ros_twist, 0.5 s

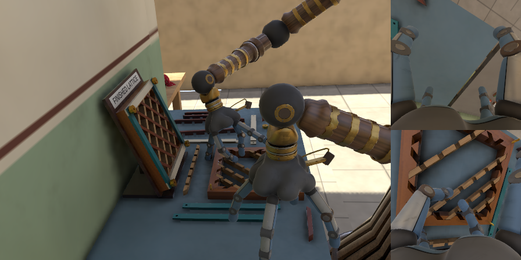R 593 55 67, -39 23 -89, 51 86 0, 23, tips 0 -21 178, 145 0 158, 0 21 179, -146 0 158. L 479 562 169, 0 0 -100, -94 34 0, 195, tips 0 110 179, 110 0 179, 0 -110 179, -110 0 179. Base. Camera 527 1216 713, 16 -89 -42, -99 -14 -9

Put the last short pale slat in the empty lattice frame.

right_twist: {linear: {x: 0.015, y: -0.010, z: 0.071}, angular: {x: -0.02, y: -0.03, z: -0.10}}
right_gripper: {position: 0.012}
right_thumb: {thumb_x: 0.000, thumb_y: 0.009, thumb_z: -0.005}
right_index: {index_x: -0.009, index_y: 0.000, index_z: 0.006}
right_middle: {middle_x: 0.000, middle_y: -0.015, middle_z: -0.008}
right_ring: {ring_x: 0.006, ring_y: 0.000, ring_z: 0.006}
left_twist: {linear: {x: 0.000, y: 0.000, z: 0.000}, angular: {x: 0.00, y: 0.00, z: 0.00}}
left_gripper: {position: 0.195}
left_thumb: {thumb_x: 0.000, thumb_y: 0.000, thumb_z: 0.000}
left_index: {index_x: 0.000, index_y: 0.000, index_z: 0.000}
left_middle: {middle_x: 0.000, middle_y: 0.000, middle_z: 0.000}
left_ring: {ring_x: 0.000, ring_y: 0.000, ring_z: 0.000}
cmd_vel: {linear: {x: 0.000, y: 0.000}, angular: {z: 0.000}}
